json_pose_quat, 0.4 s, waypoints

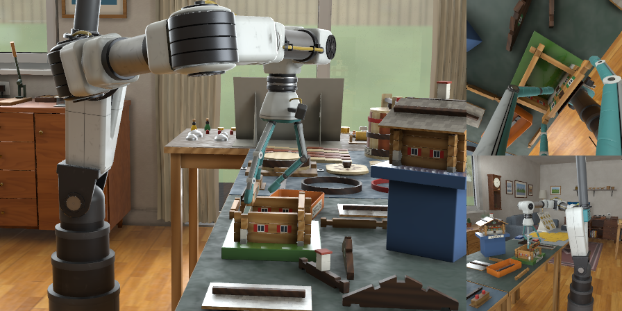R 445 -153 113, -1 -2 -100, -100 6 1, 144, tips 0 17 189, 95 54 194, -95 54 194. Base. Camera 432 -1606 425, -5 99 -16, 100 6 1
{"arm": {"position": [0.445, -0.153, 0.113], "rotation": [0.008, 0.686, -0.727, 0.003], "gripper": 0.144, "thumb": [0.000, 0.017, 0.189], "index": [0.095, 0.054, 0.194], "middle": [-0.095, 0.054, 0.194]}, "base": [0.000, 0.000, 0.000]}

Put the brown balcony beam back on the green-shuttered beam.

{"arm": {"position": [0.434, -0.137, 0.103], "rotation": [0.008, 0.687, -0.727, -0.001], "gripper": 0.129, "index": [0.079, 0.051, 0.200], "middle": [-0.079, 0.052, 0.200]}}
